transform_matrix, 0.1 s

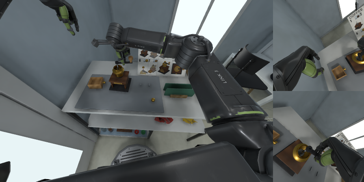R 615 -20 219, 0 -11 -99, 99 -11 1, 10, tips 15 34 124, 23 58 126, 6 59 125, -10 43 56, -22 42 51. L 652 193 396, -1 0 -100, -98 18 1, 19, tips 15 -23 124, 15 -71 125, 6 -44 74, -10 -40 66, -21 -39 60. Base. Camera 99 -12 559, 61 -11 -78, -18 -98 0
right matrix: 0.114 0.994 -0.002 0.615 0.988 -0.113 -0.108 -0.020 -0.108 0.011 -0.994 0.219; gripper: 0.010; thumb: 0.015 0.034 0.124; index: 0.023 0.058 0.126; middle: 0.006 0.059 0.125; ring: -0.010 0.043 0.056; little: -0.022 0.042 0.051
left matrix: -0.176 -0.984 -0.007 0.652 -0.984 0.176 -0.002 0.193 0.003 0.007 -1.000 0.396; gripper: 0.019; thumb: 0.015 -0.023 0.124; index: 0.015 -0.071 0.125; middle: 0.006 -0.044 0.074; ring: -0.010 -0.040 0.066; little: -0.021 -0.039 0.060
base: 0.000 0.000 0.000

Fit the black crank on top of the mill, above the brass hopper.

right matrix: 0.112 0.994 -0.001 0.615 0.988 -0.112 -0.109 -0.020 -0.109 0.011 -0.994 0.215; gripper: 0.000; thumb: 0.018 0.059 0.114; index: 0.021 0.043 0.120; middle: 0.005 0.048 0.119; little: -0.021 0.041 0.052
left gripper: 0.018; thumb: 0.015 -0.024 0.124; middle: 0.006 -0.043 0.074
